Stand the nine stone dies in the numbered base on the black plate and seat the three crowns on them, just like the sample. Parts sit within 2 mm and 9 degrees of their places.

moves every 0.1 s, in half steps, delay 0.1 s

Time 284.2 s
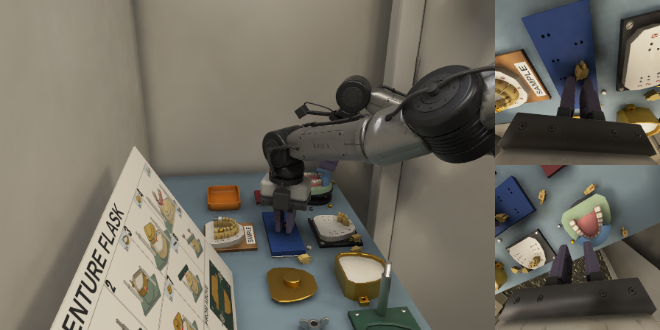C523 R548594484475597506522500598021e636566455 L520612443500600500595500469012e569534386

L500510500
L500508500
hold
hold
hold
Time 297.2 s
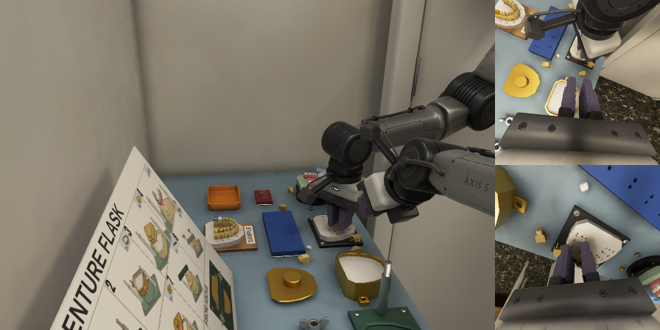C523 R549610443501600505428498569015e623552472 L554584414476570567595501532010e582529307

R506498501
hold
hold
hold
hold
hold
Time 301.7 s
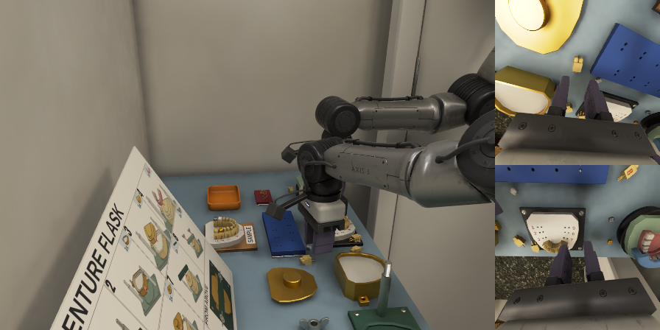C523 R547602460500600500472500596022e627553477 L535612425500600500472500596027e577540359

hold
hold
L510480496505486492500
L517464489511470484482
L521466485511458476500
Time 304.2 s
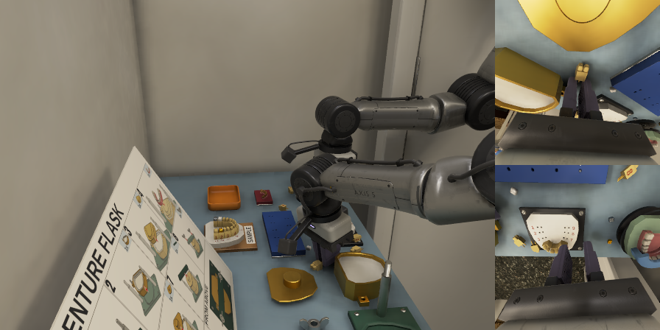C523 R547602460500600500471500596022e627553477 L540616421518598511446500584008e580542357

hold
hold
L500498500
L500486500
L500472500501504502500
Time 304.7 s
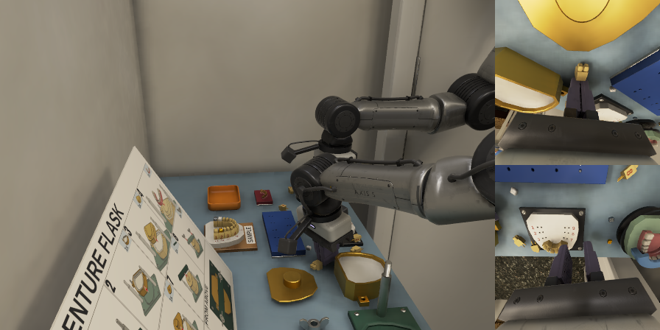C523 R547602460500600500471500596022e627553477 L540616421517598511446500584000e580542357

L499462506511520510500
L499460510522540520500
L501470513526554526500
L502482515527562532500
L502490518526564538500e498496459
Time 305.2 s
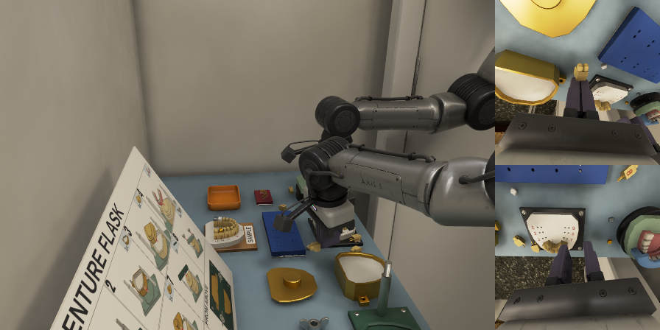C523 R547602459500600500471500596022e627553477 L539607423509598520470483594001e580542348

R496496498497498499500 L502492518523564540500
R481478481487494494500 L501492516520562544500
R463460467475492490500 L502492518519560545500
R455454458461488487500 L500494519516558549500
R459456457450484484500 L500494519513558551500
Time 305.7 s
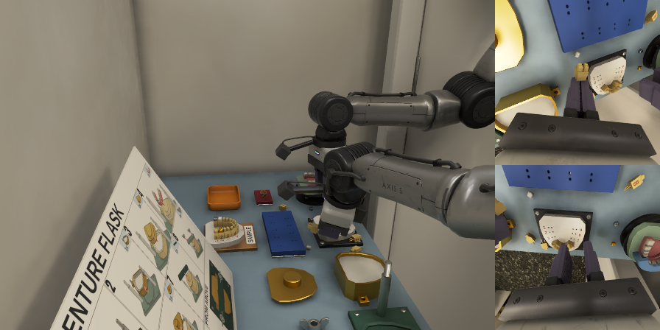C523 R543598456504600491468510594022e622551475 L540605428490591540536466587001e580542339

R467460459446484482500 L504496521509556553500
R472470459448484485500 L505494523507552557500
R483494461461488491500 L507492526504548556500
R497514464475494494500 L508492528503542550500
R504516476 L507494519500526531500
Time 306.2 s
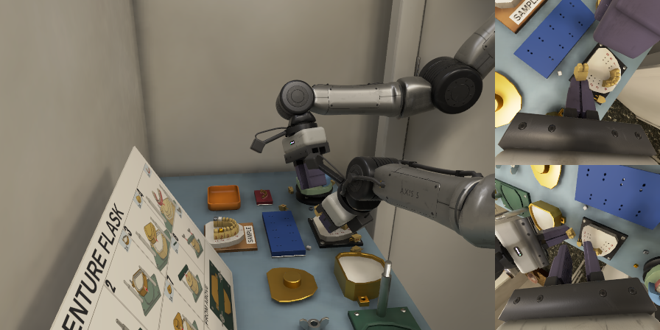C523 R535589446520586453461550577022e607542471 L540603433473579555581489557001e581541335

R502506492497500499500
L498498501501500502500
L497500499
hold
hold
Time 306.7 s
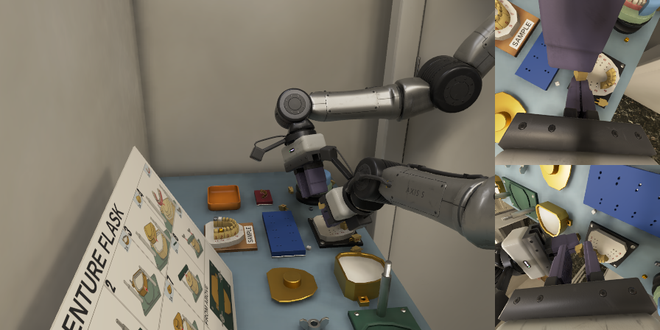C523 R535591442522582447461557572022e606542470 L541602436467573560590505543001e581542335

hold
hold
L499500498
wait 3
R500502500495490508500
R501502497491482512500
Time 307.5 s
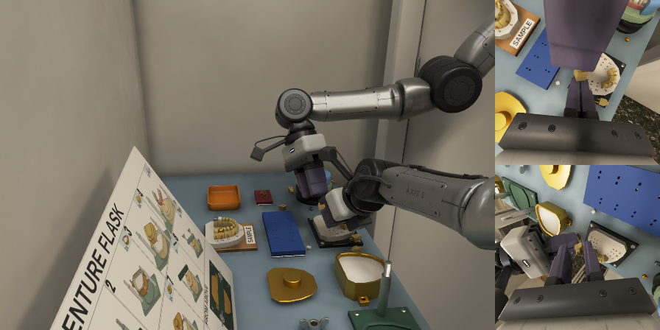C523 R535592442522582448461557572022e606542470 L541602436467573560590505544001e581541335

R501502497491478515500
R501502497491478515500
R501502497491478515500
R502502496492480514500
R503506493495488510500
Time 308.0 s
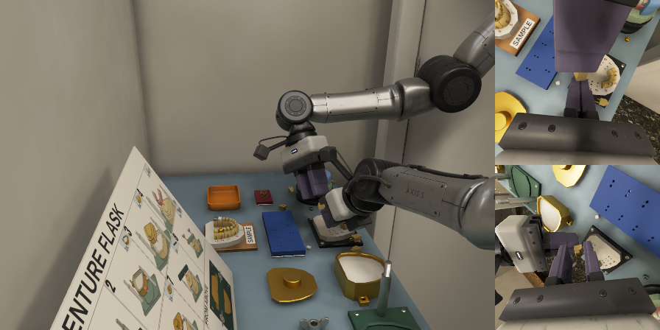C523 R535592441522581445441556558022e606542471 L541602436467573560590505544001e581541335

R504512491
R504516488
R504516488
R504514491
R503510493
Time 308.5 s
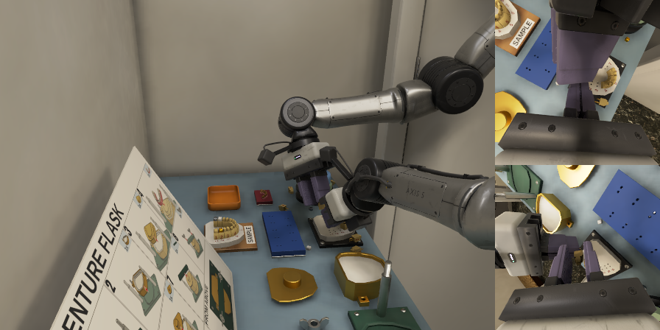C523 R536595439521580444435554554022e607543470 L541602436467573560590505544001e581541335

R500506496
R499502498500498500487
R500500500
R500500500500500500500
hold
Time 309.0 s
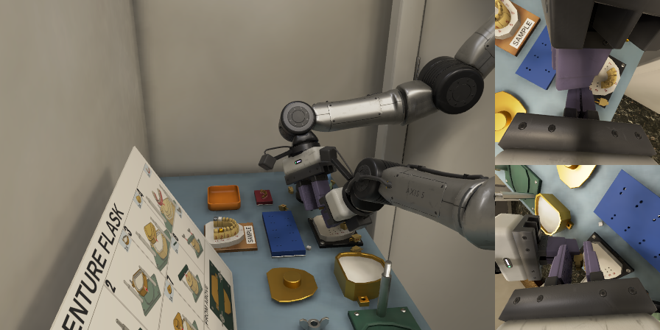C523 R537597438522580444435554553018e606542469 L541602436467573560590505544001e581541335

hold
hold
L500500500500500500510
L500500500500500500509
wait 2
R499498503502502499500 L502500496500500500516
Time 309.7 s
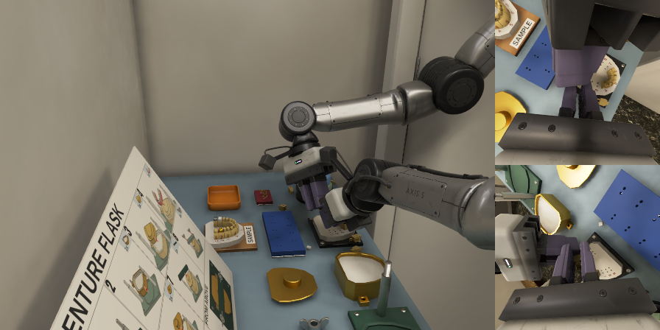C523 R537597438522580444435554553014e606542469 L541602436467573560590504544011e581541335

R501492516513514494500 L512498474
R500486531525526491500 L523498450e510494449
R505492535536538489500 L528496443
R507502534542548488500 L525496454
R510510534543554490500 L515496474
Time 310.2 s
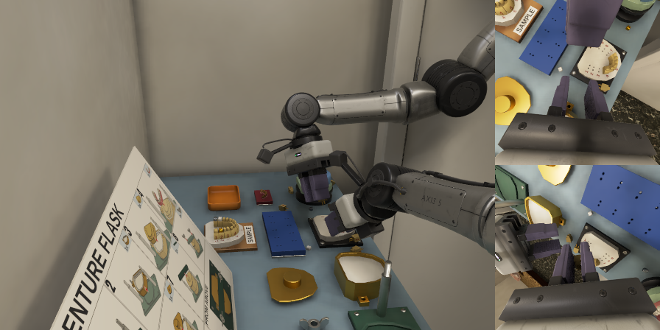C523 R537595443517588455449547572014e610545471 L545602428467573560590505544027e583541326

R512512535541554493500 L505498492
R511514533539556499500
R513520532539556502500
R517532527537556503500
R522540524532552506500
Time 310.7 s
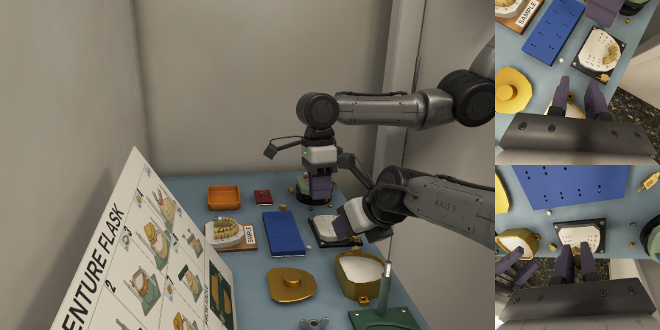C523 R539598451506598482491519598014e618550469 L547601425467573560590505544027e585540323

R523546514520532506500
R521546503
R511530498 L500500500
R502510499500500500500
hold
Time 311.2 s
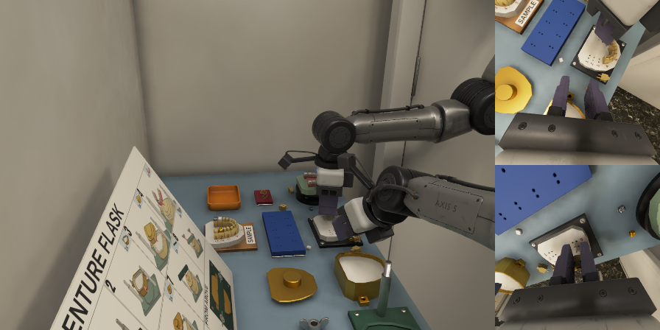C523 R545609455500600500520500598014e625553467 L547601424467573560590504544027e585540323

hold
R498502501
R496504500499500498500
R497506499
R497506499
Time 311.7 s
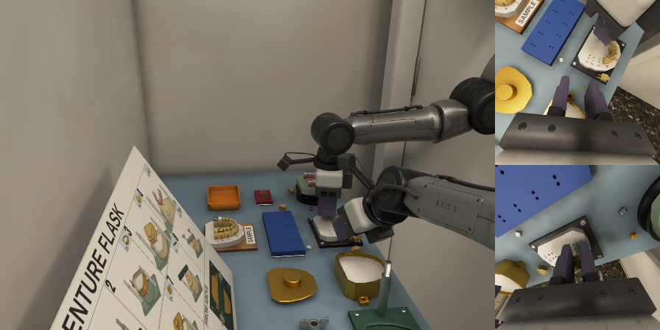C523 R544610455501600499520500598014e624553467 L547601424467573560590504544027e585540323

R500506500
R500504500
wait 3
R502500499
R504498500
R506498499
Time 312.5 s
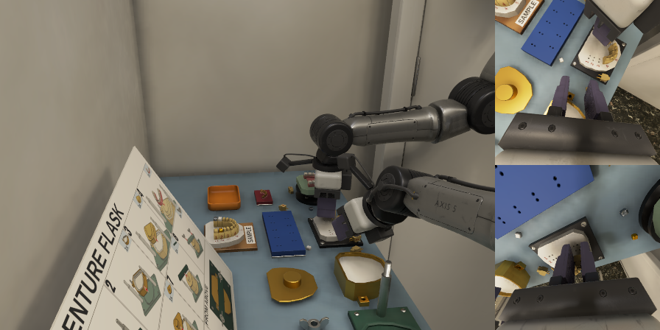C523 R544610455501600499520501598014e624553467 L547601424467573560590504544027e585540323

R506498499
R503500501
R500504500
R500506500
R500506500
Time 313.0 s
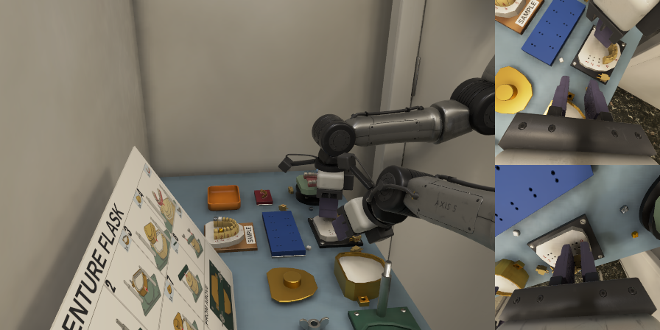C523 R545611455501600499520501598014e625553467 L547601424467573560590504544027e585540323

R500508500
R500510500
R500510500
R500508500
hold
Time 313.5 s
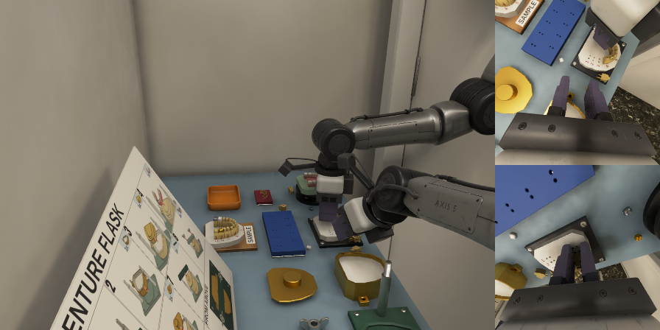C523 R545613455501600499520501598014e625553467 L547601424467573560590505544027e585540323

hold
R500500500
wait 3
R500500500500500500510
R500500500500500500505
hold
hold
R500496500 L504494491500500500494
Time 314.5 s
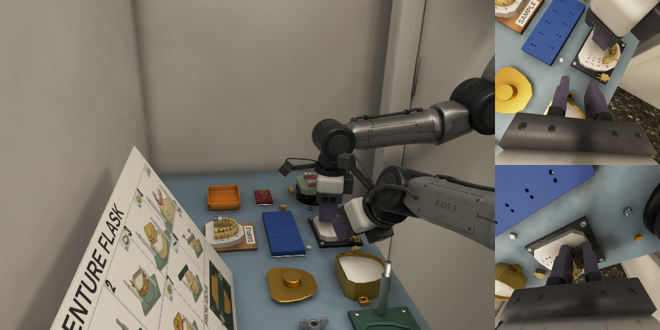C523 R545613455501600499520501598019e625553467 L547601424467573560590504544027e585540323

R500484500 L511476465
R502468492500494500503 L519460439
R506452475500482500500 L525450423
R513452452500462500500 L524450426
R520472426500440500500 L520458441
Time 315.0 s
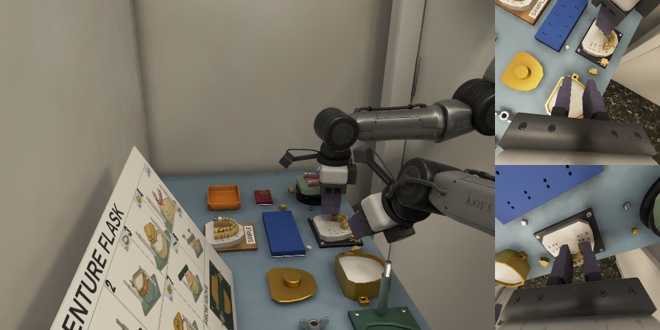C523 R546605451500600499511501599019e626553467 L552592411467573560590505544021e587536310

R527498408500424500500 L514472458
R528518405501422502500 L506486480
R523532420501434502500
R514542451500458500500
R505540478499482498500
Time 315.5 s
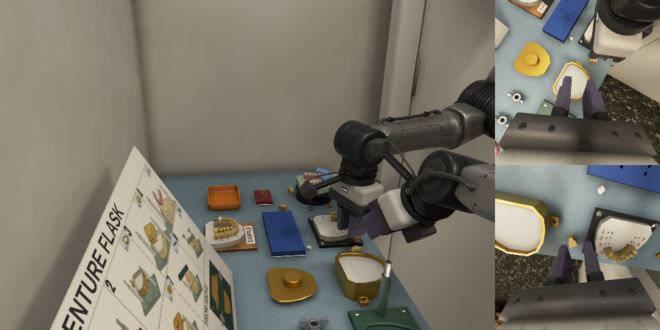C523 R552607430500600501451499587022e627554464 L554587404467573560590504544021e590530300

R503524493500494500500
hold
hold
hold
R498508501497500499500
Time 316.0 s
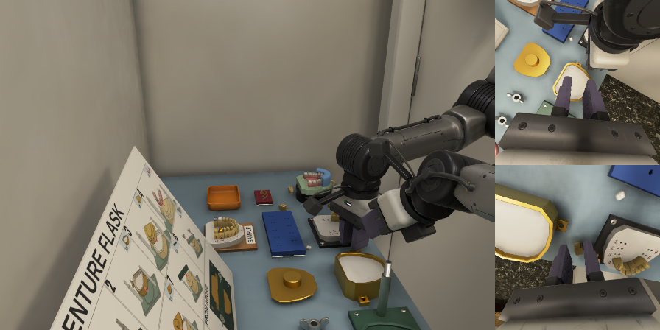C523 R553612428500600501447499585022e626554462 L554587404467573560590504544021e590530301

R498518501497498499500
R498524501
R500522500500498500500
R501518497
R499512498
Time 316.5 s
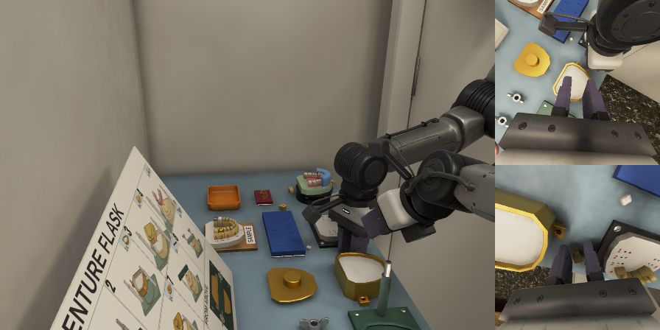C523 R553616428500600499446501584022e625553462 L554587404467573560590505544021e590530301

R500508500
R500506500500500500487
hold
hold
hold
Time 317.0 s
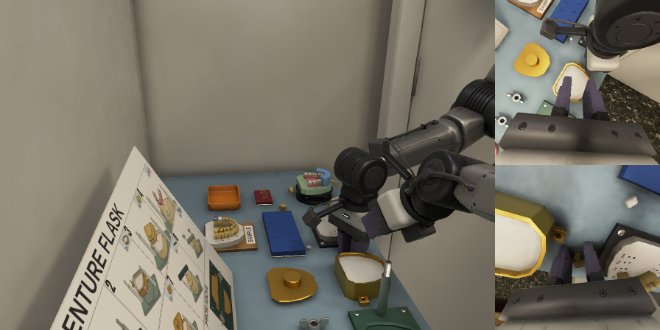C523 R553618428500600499445501584021e625553461 L554587404467573560590504544021e590530301

hold
hold
R500496500
R500482500
R495466503500496500500
R473454517500474500500
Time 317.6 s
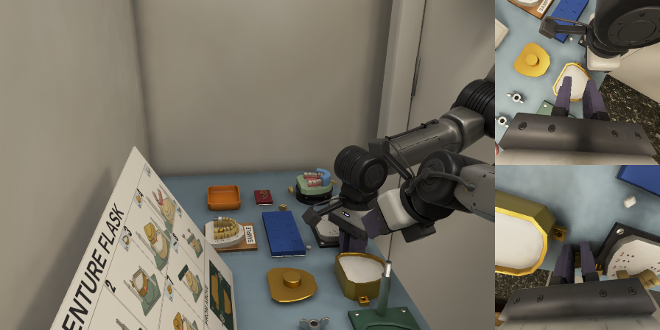C523 R553617428500600499445500584014e625553462 L554587404467573560590504544021e590530301

R447448533500448500500
R424456548500426500500
R414472551500414500500
R411486553500410500500
R414494551500412500500
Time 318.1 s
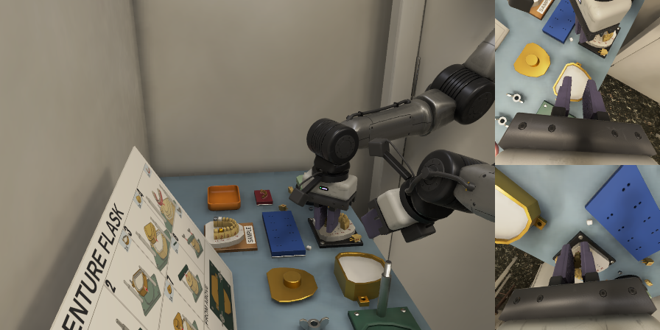C523 R538606437500600500412501547014e611546470 L554587404467573560590505544021e590530301

R433510540499432503500
R457524525499456503500
R483522511500478500500
R496508500500492500500
hold
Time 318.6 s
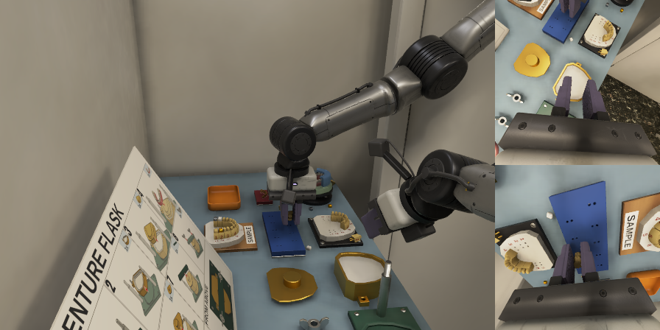C523 R523609445500600499400500496014e595533468 L554587404467573560590505544021e590530301

hold
hold
hold
R502512499
R502522499503500501500
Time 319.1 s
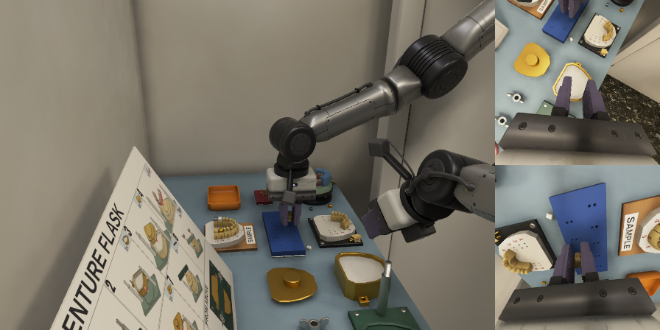C523 R523609445500600499400500495014e596533468 L554587404467573560590504544021e590530301

R501522497
R501518497
R500512500
R500508500500500500510
R500504500500500500508
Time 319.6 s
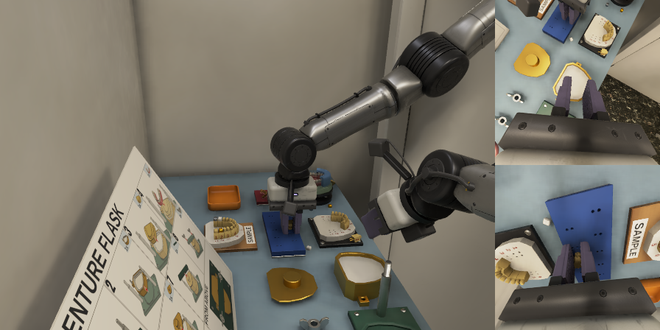C523 R523614445500600501400500495014e594531464 L554587404467573560590505544021e590530301

hold
hold
R500498500
R500486500
R499470503502500499506
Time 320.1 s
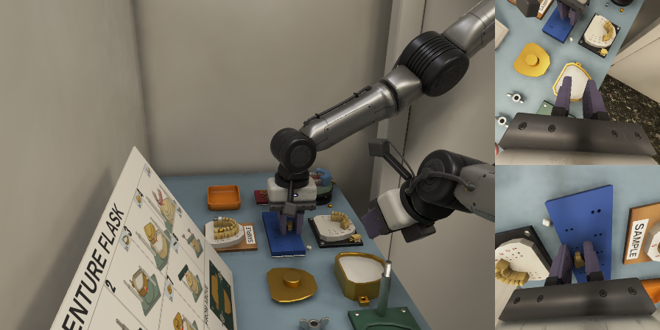C523 R523614445500600500400500495022e593531463 L554587404467573560590504544021e590530301

R499452522512500500500
R498448542523500502500
R497474549527500502500
R498506546526500500500
R500514526516500499500
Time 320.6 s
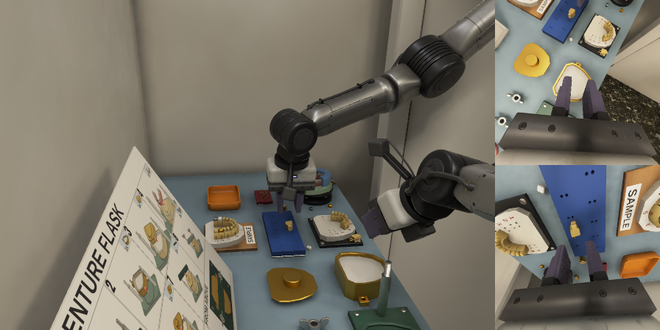C523 R523605453499599516400500495028e596533472 L554587404467573560590504544021e590530301

hold
R499500503
hold
R500502500500500500485
R499510498500498500500
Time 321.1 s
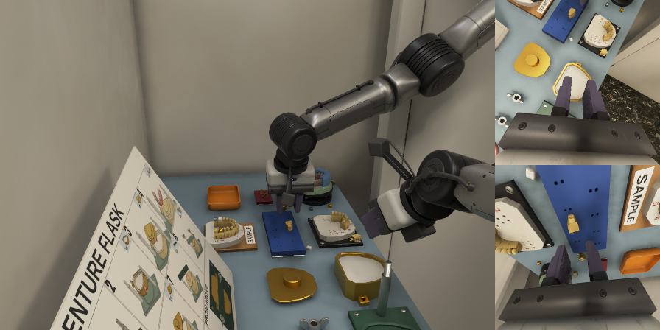C523 R523606456499598521400500495028e595532471 L554587404467573560590504544021e590530301

R499520498
R497524499
R499522498
R500518500
R500514500
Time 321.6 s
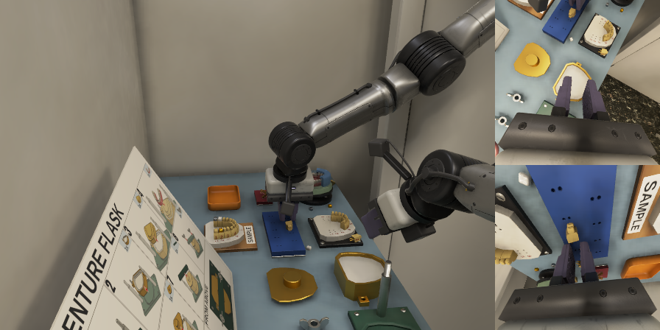C523 R522611455499598521400500494013e594531467 L554587404467573560590505544021e590530301

R500508500
R500504500501498502488
hold
R500502500500500500500
R500500500
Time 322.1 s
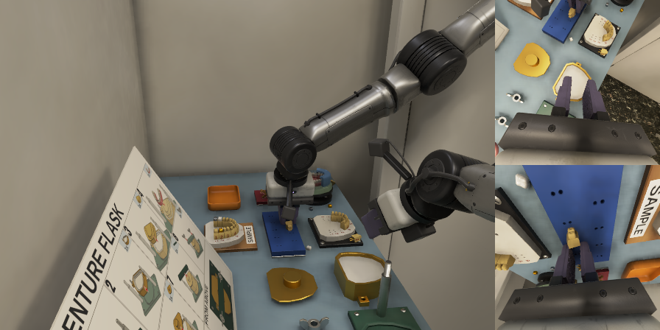C523 R522613455498598521400500493013e593530465 L554587404467573560590504544021e590530301

hold
hold
R500498500
R500486500
R498470497499502503500
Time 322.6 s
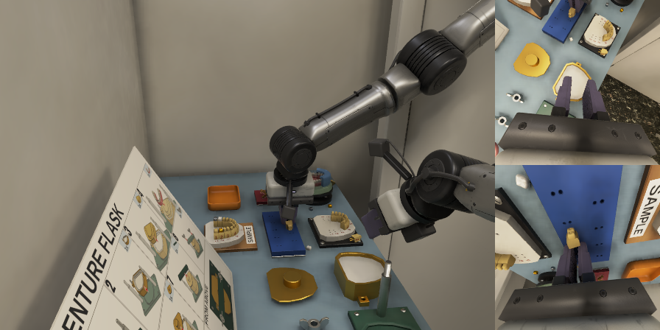C523 R522613455498598521400500493008e593530465 L554587404467573560590504544021e590530301

R492460476495512510500
R486458452490524522500
R491466444485536533500
R503478451479546542500
R511488465471552544500
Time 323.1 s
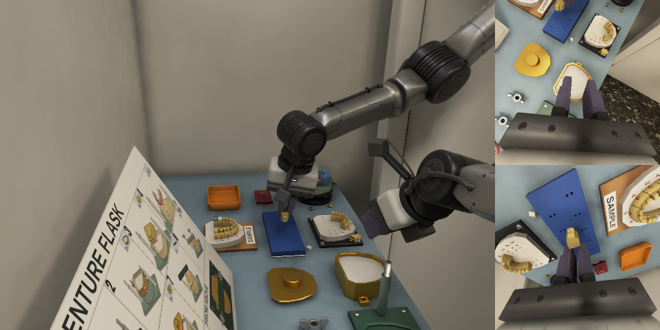C523 R520603446483598515403481514008e599536471 L554587404467573560590505544021e590530301

R514492470468552543500
R516494473463550542500
R522494475460548542500 L498500504499498498500
R526498481456546539500 L485498526499492487500
R529498482452544537500 L471496551496484472500
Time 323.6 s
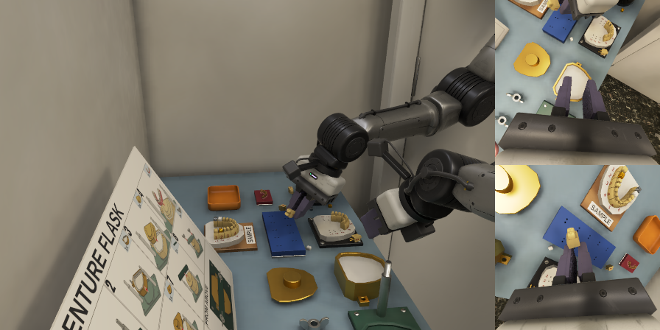C523 R525601438450587499433463564008e619550474 L554587405468574559589503545021e589530301

R532498487448540535500 L463494561494474457500
R537498491445538532500 L466494559491464447500
R552502496444536530500 L472494550487460445500e452502582
R560504502444530528500 L476496545484458444500e456500581
R560504510458520519500 L476496541481456446500
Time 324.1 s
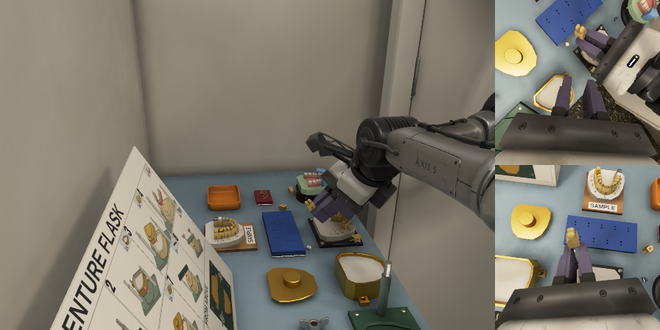C523 R536600436425564484470489595008e645559469 L545586419487588547567473569021e577532319

R553504517474512511500 L478496540478454450500
R531504511487506506500 L478496537474454455500
L481498533471452457500
R499500498 L482498532467452459500
L482498532464452461500
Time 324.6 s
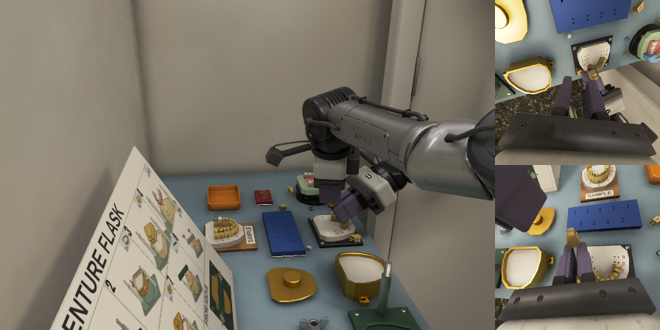C523 R545601438419554479478505598008e660561469 L539585429513596526516472595021e569532342

L485502533462452465500
L490506530461454468500
L499518522469466477500
L506530513480478487500
L506524506490490495500
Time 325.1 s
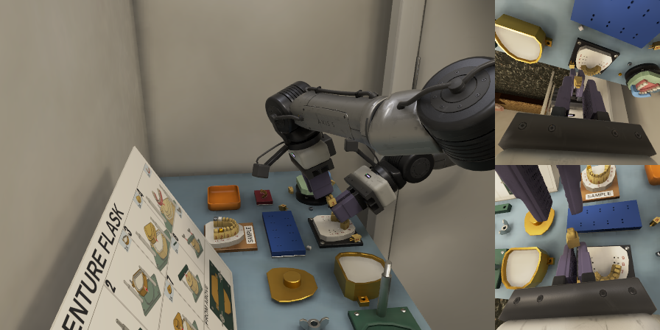C523 R545601439419555479478504598008e660561469 L537588436535594505475504597021e566528366

L503510501
hold
L499500498
L500502500
L503510501499502506500
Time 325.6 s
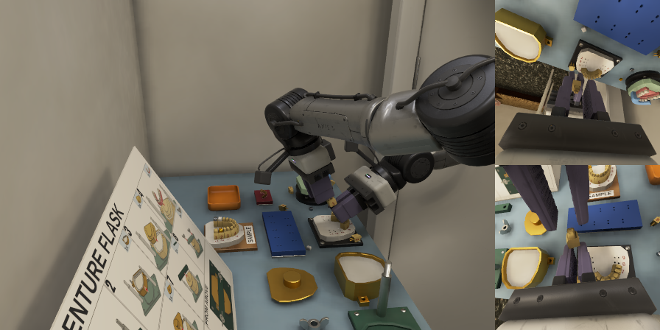C523 R545601438419555479478504597008e660561469 L538590437536593504473507596021e567528370

L507518500499502510500
L510522501500502507500
L507522500
L504518502
L503512501
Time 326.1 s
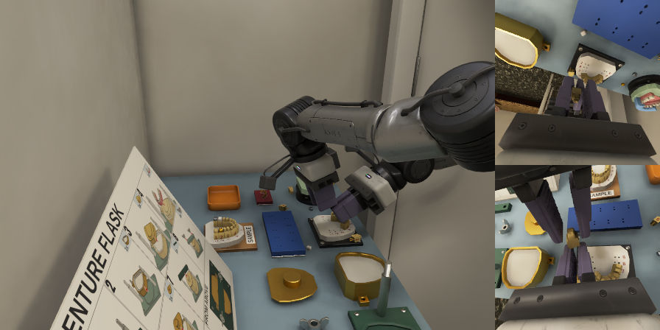C523 R545601438419555479478504597008e660561469 L539595437532595503474506596021e568530370

L503508501
L502504499500500500487
hold
hold
hold
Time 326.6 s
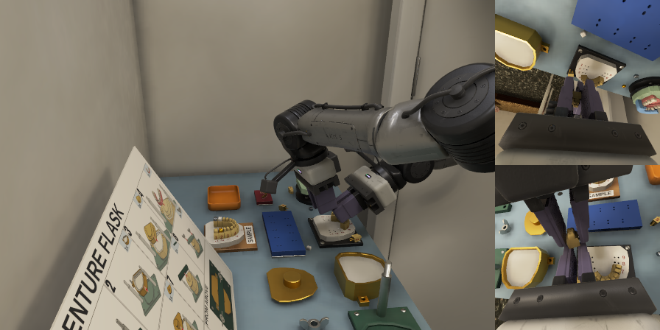C523 R545601438419555479478504597008e660561469 L540596437532595503474506596017e569530371

hold
hold
R500500500500500500510
R500500500500500500509
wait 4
R505500504502502499511
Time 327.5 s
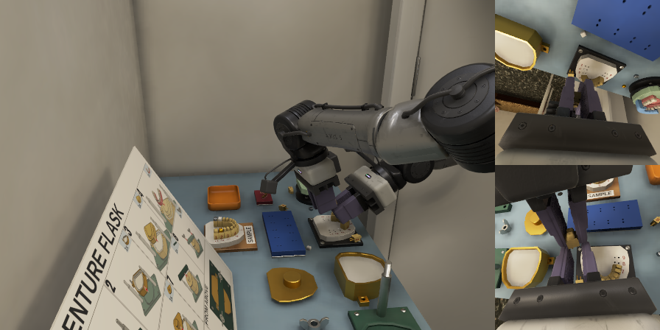C523 R545601438419555479478504597017e660561470 L540596437532595503474506596013e569530370

R533500522501510490500
R562498544502520480500 L501500502499498503500
R582490571502532468500 L503496508498496515500
R586480588503542460500e562494471 L506498513496492531500e499504479
R582474597504544462500e551494475 L514524519496488543500
